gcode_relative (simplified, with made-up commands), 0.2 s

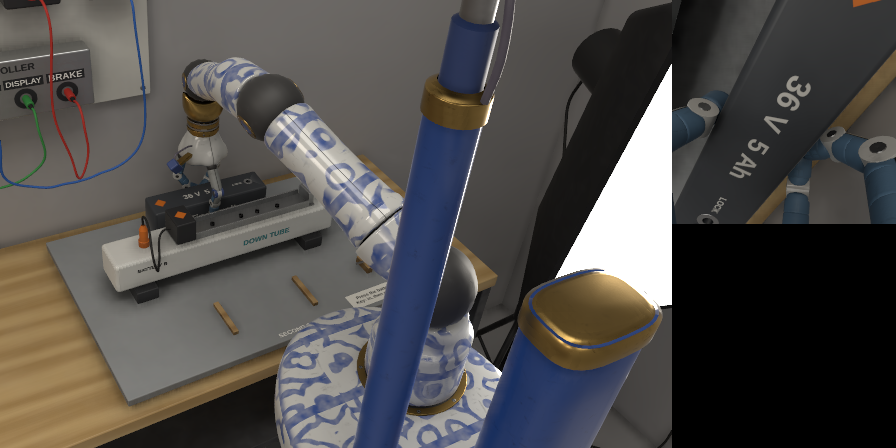R 668 71 894, 0 0 -100, 100 5 0, 42, tips 0 -49 146, 4 18 139, -7 18 139. Base. Camera -475 548 1797, 65 -46 -61, -50 -86 11

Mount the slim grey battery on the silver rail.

G91 G1 X-0.2 Y-0.1 Z4.1 A0.0 B0.0 C0.0 S26.7
M100 (index) 0.3 -1.0 -0.8
M100 (middle) -0.1 -1.1 -0.3
